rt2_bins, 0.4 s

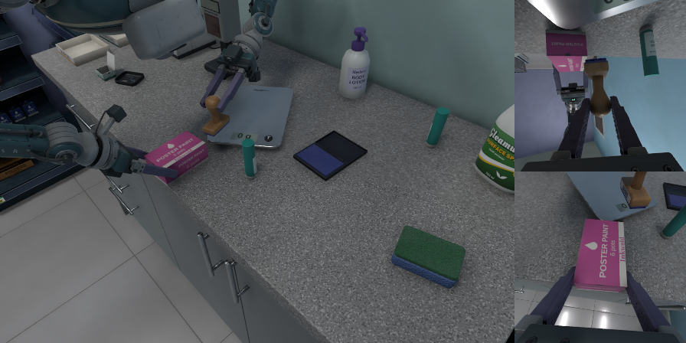R 127 -101 33, 10 68 -72, 99 -15 0, 74. L 193 29 144, 11 -93 -35, 99 12 0, 33. Camera 673 -436 569, -45 56 -69, 81 58 -6

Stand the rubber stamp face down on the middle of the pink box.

0 128 128 128 128 128 128 32 94 76 124 127 128 90 253
